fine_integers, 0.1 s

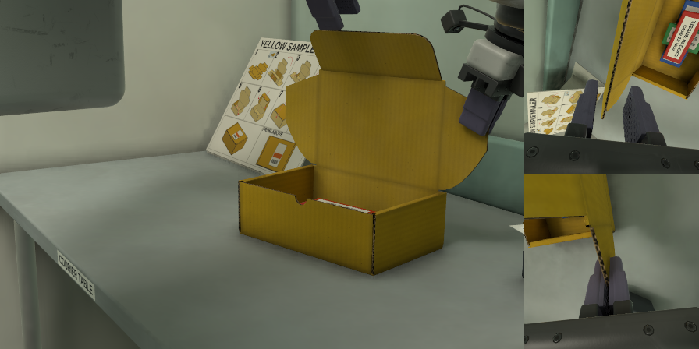R 642 5 182, -8 36 -93, 99 17 -2, 2. L 558 188 315, 50 6 -86, -85 -15 -51, 30. Base. Camera -137 -636 336, 55 80 -23, 82 -57 0
64152,501,18230,-18212,-21524,-3319,211,55810,18795,31462,-20701,17442,-5006,3031,0,0,0

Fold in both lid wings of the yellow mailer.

64132,553,18237,-18200,-21515,-3295,6,55465,23506,32231,-21960,18544,-4889,3031,-16,-11,4
